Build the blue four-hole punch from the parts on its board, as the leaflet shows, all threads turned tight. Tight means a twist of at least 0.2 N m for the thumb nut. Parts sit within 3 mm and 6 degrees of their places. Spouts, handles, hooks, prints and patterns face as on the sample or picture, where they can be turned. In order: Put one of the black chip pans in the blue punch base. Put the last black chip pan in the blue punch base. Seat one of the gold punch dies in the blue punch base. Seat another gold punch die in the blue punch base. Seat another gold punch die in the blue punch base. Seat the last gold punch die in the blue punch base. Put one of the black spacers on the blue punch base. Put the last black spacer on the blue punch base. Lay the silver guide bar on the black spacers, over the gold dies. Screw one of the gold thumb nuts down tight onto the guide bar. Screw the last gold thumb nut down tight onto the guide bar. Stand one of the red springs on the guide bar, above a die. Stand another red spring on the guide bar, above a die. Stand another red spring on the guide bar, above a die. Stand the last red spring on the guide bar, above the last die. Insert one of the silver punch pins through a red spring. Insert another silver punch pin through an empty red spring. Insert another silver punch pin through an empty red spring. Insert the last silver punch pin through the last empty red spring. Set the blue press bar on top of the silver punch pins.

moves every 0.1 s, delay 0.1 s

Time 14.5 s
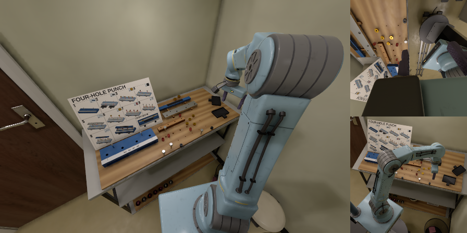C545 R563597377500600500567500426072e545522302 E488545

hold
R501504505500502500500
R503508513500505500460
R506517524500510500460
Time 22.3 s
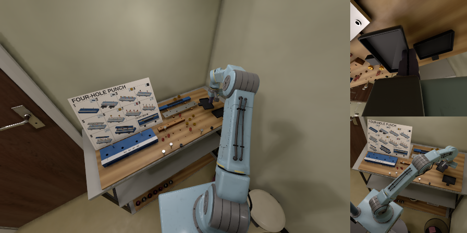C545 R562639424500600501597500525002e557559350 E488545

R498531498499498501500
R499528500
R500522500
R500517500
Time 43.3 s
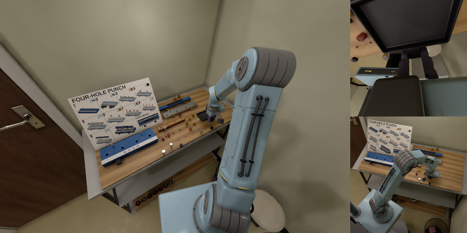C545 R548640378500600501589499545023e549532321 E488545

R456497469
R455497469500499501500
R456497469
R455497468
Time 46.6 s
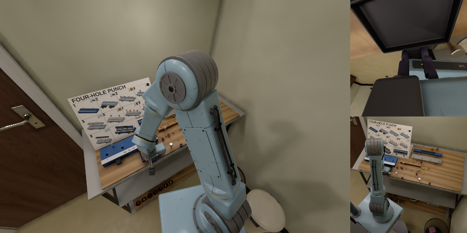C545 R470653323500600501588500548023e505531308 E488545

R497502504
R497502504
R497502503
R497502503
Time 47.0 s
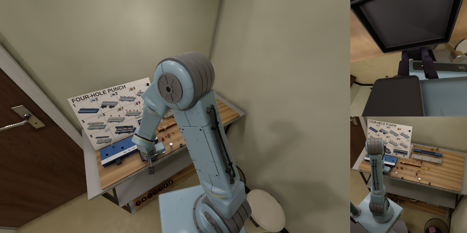C545 R469654325500600500588500548023e504532309 E488545

R496501503
R497500503
R498499503
R498499504
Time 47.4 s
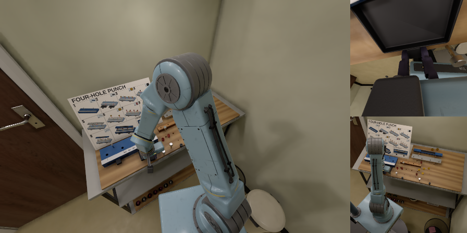C545 R468654326500600501588500548023e503532310 E488545

hold
hold
hold
hold
hold
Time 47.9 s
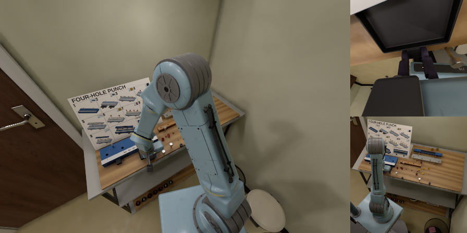C545 R467654327500600501588500548023e503532310 E488545

R498500505500499500500
R496500511500498500500
R494500516500497500500
R491500519500497500500
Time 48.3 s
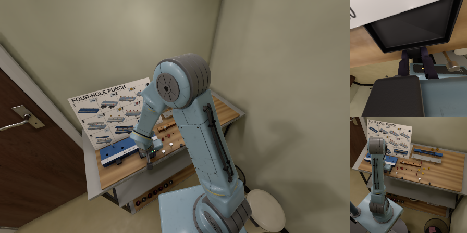C545 R465654331500600501587500550023e503534313 E488545

R489501520
R489500520
R491500515500500501500
R493500510
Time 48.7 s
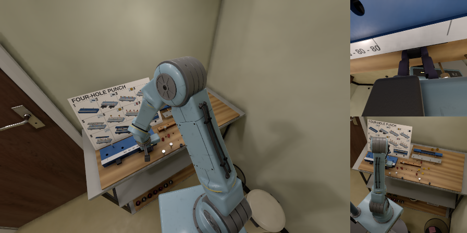C545 R461654339500600500586500551023e502536317 E488545

R495500507
R497500506
hold
hold
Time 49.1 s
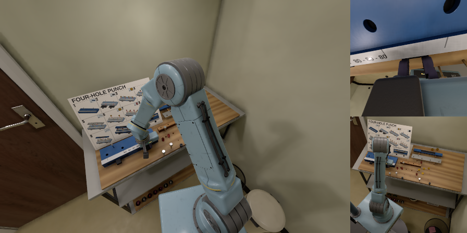C545 R460654341500600500586500552023e502538319 E488545

hold
R499500501500500500510
R499500501500500500507
hold
hold
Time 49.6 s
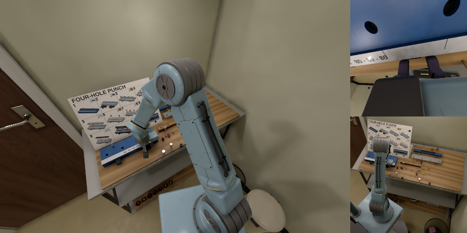C545 R459654342500600500586500552030e502538319 E488545

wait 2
R500499499
R500498498
R500492498
R500484500
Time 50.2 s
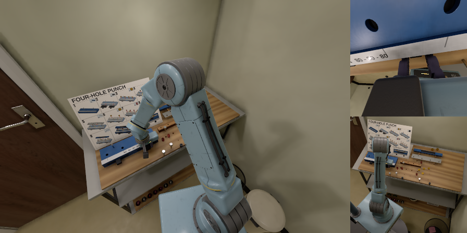C545 R459653341500600500586500552030e502537319 E488545

R500470501
R502459502
R514460509
R527469517500500500497
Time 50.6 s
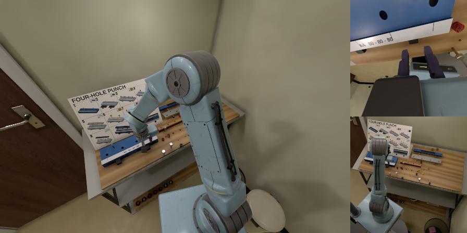C545 R462637343500600500586500552030e511530311 E488545

R537486524
R542500527
R544507530
R544507529
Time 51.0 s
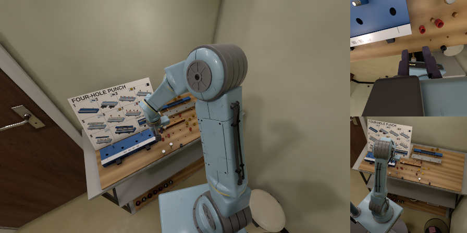C545 R479635354500600500586500552027e521528312 E488545

R544507528
R544507528
R544507529
R544507529
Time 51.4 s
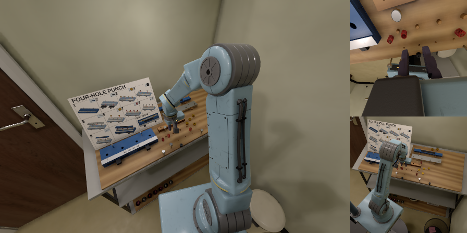C545 R499638366500600500586501552027e529530318 E488545

R544507528
R544507528
R544507528
R541508526
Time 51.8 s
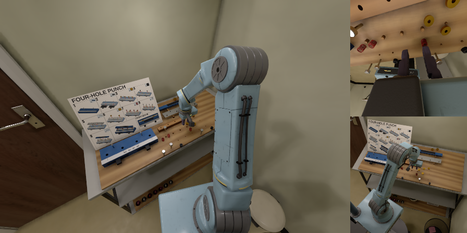C545 R515640377500600500586501552027e536532323 E488545

R534509522
R525511516
R513512509
R505510503
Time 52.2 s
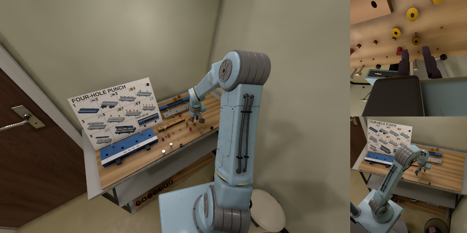C545 R529645385500600500586501552027e543537329 E488545

R501506500
hold
hold
hold
hold
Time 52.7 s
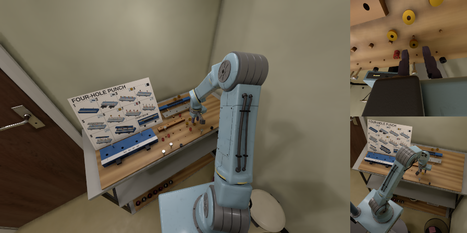C545 R529647386500600500586500552027e544538331 E488545

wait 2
R500506500
R500512500
R501514500
R501513500
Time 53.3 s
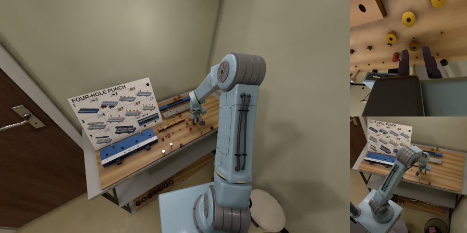C545 R530651386500600500586500552027e543540334 E488545

R500509500
R500505500
hold
hold
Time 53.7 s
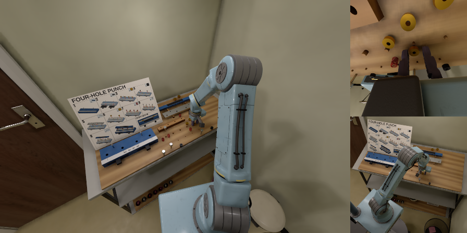C545 R530654386500600500586500552027e543541335 E488545

R500500500500500500473
hold
hold
hold
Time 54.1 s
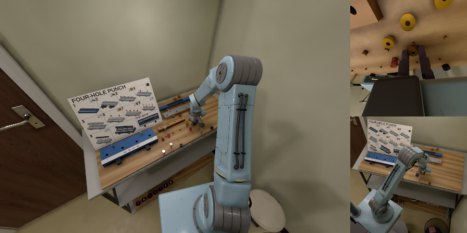C545 R530654386500600500586500552018e543541335 E488545

hold
hold
hold
hold
R500492500
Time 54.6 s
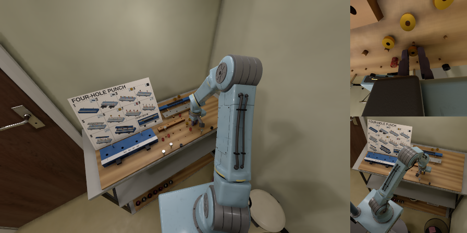C545 R530654386500600500586500552018e543541335 E488545

R499483500
R492472497
R482467492
R467476484
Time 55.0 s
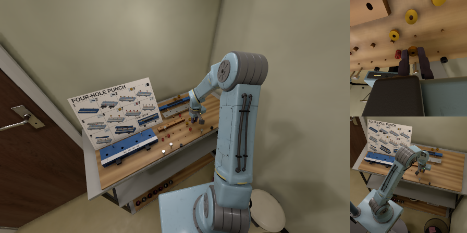C545 R527645385500600500586500552018e543538331 E488545

R456491479
R451499478
R450500476e478497493
R450500477e478498494
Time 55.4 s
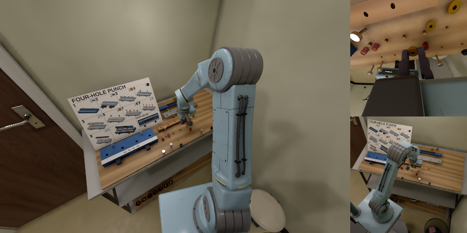C545 R506640375500600500586500552018e532533324 E488545

R451500477e476499494
R451500477e476500494
R451500477e475501495
R450500477e474502495
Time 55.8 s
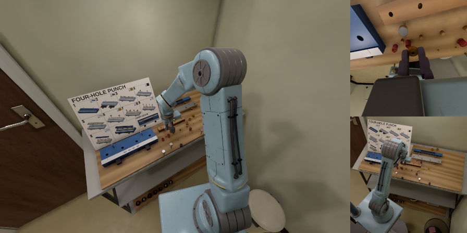C545 R484641365500600500586500552018e521533321 E488545

R451500477e474503495
R451500476e474505495
R451500476
R451500477
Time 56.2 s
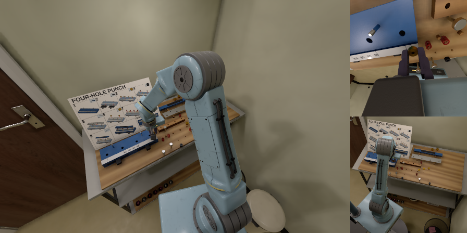C545 R465640356500600500586500552018e512534319 E488545

R451500477
R451501477
R451501477
R451500477
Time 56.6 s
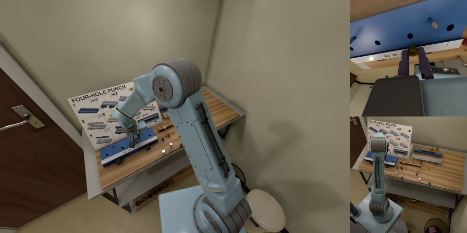C545 R443640346500600500586500552018e500537317 E488545

R451500477500500500500
R452500477
R453500478
R460500481
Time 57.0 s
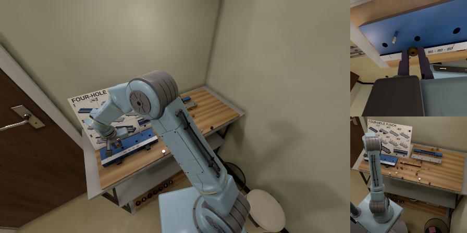C545 R422640336500600500586500552018e486543313 E488545

R468501485
R480503491
R489505495
R496503498
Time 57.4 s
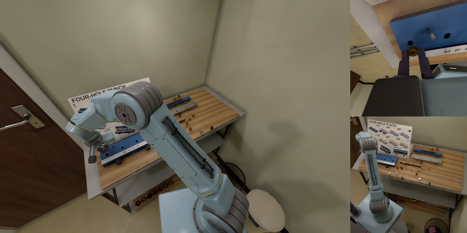C545 R410641330500600500586500552018e477549311 E488545

hold
hold
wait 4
R500505500498500503500
R500509499497500505500
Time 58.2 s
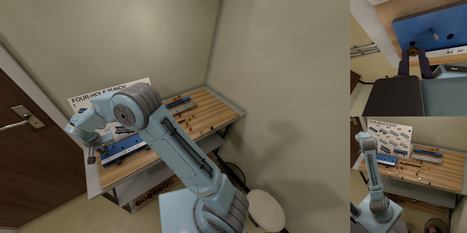C545 R409642330500600500586500552018e476550311 E488545

R501510500497500505500
R500508500498500503500
R501506501
hold
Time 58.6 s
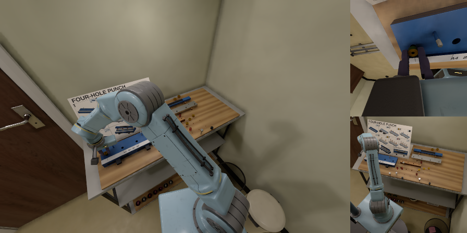C545 R409646329493600496585508552018e477550314 E488545

R501501500500500501500
R501501500500500500500
R500502500501500497500
R500502500503500495500
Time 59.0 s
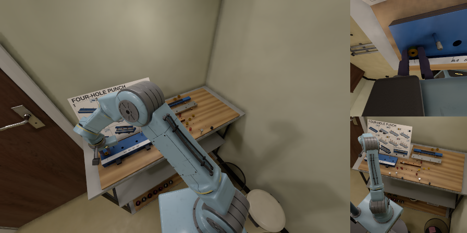C545 R409647330494600496585508552018e477551314 E488545

hold
R500500500
hold
hold
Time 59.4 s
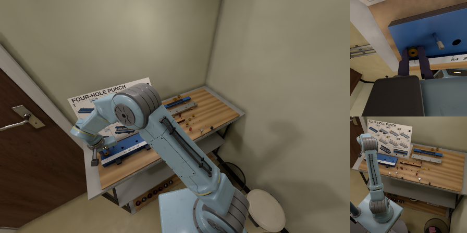C545 R409647329497600498586503552018e475551312 E488545

R500502500501500499500
R500504500502500498500
R500503500501500498500
hold
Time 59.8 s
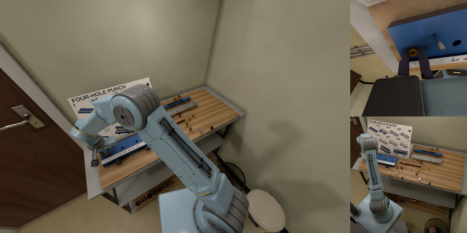C545 R409648330499600500586501552018e474552312 E488545

hold
R500501500500500500510
R500501500500500500508
hold
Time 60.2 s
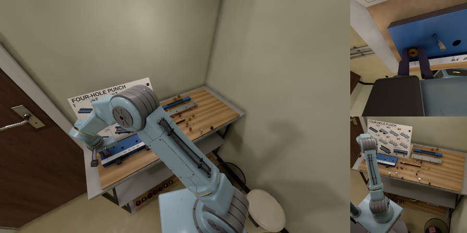C545 R409648330499600500586500552024e474552312 E488545

hold
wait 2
R499500499
R499498499
R499491499
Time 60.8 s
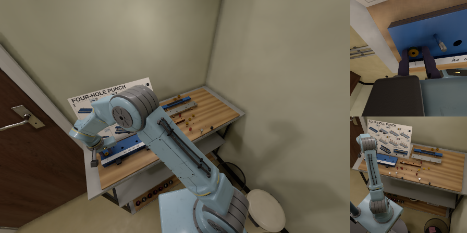C545 R409648329500600500586500552026e474552311 E488545

R502485502
R514484510
R528485518
R538491524500500500503e529484512
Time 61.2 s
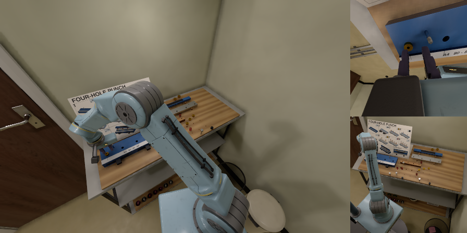C545 R413642332499600500586500552026e477549311 E488545

R542497527
R545501529
R545500528
R544501528
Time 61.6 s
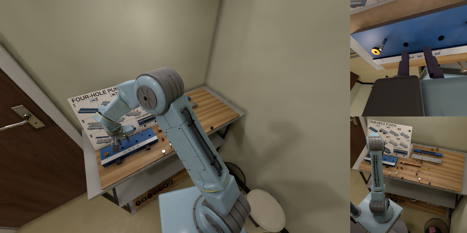C545 R434641345499600500586500552029e493541317 E488545

R544501529
R544501529
R545500528
R545501528
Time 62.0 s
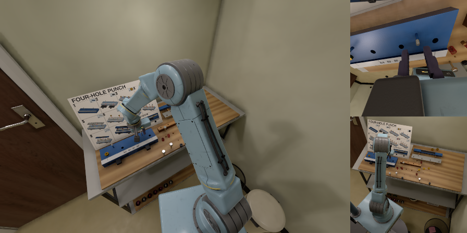C545 R452641356499600500586500552029e501539321 E488545

R544500528
R545500529
R544501529
R545501529
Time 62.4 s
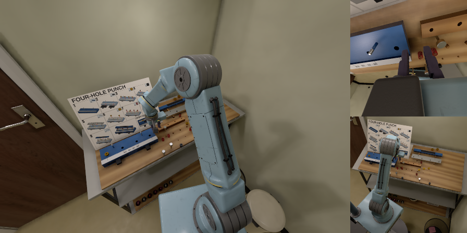C545 R474642370499600500586500552029e515537326 E488545

R545501528
R545501528
R545501529
R544501529
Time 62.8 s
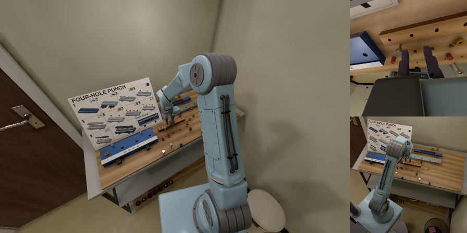C545 R491642381500600500586500552029e523538329 E488545

R545501529
R545501529
R545501528
R544501527
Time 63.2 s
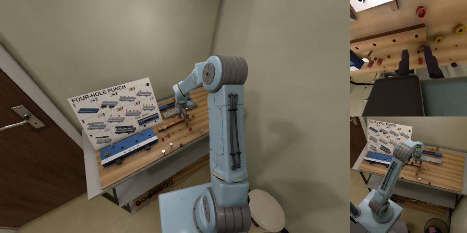C545 R513642395500600500586500552029e536542336 E488545

R541502526
R534504522
R527508517
R514510509
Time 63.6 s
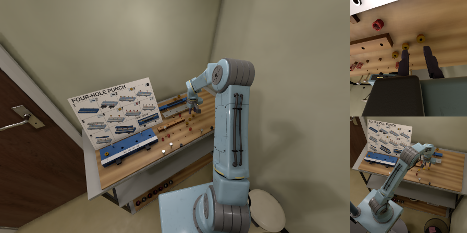C545 R528644405500600500585501552029e543546341 E488545

R505510503
R500506500
R500502500
hold
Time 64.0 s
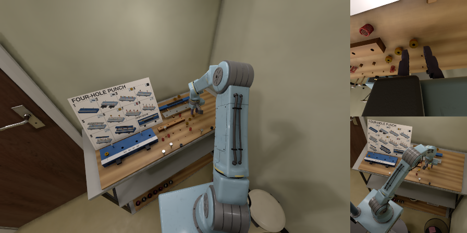C545 R530647405500600500586500552029e544548342 E488545

hold
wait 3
R500506500
R500511500e503505505
R500514500e504507506
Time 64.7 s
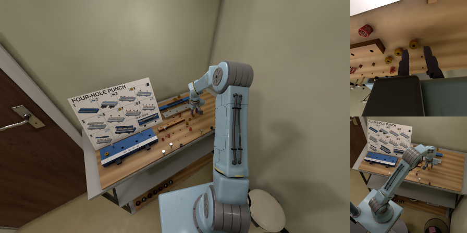C545 R530649405500600500586500552029e545549343 E488545

R501513500
R500509500
R500505500
hold
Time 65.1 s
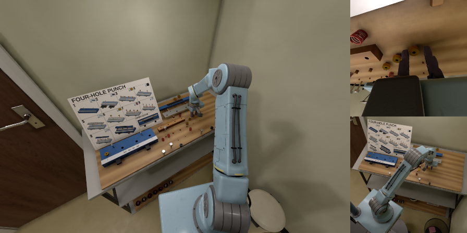C545 R530653405500600500586500552029e545551345 E488545

hold
R500500500500500500471
hold
hold
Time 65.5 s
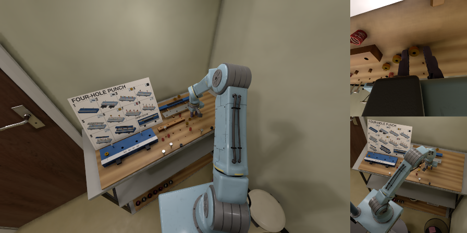C545 R530653405500600500586500552025e545551345 E488545

hold
hold
hold
hold
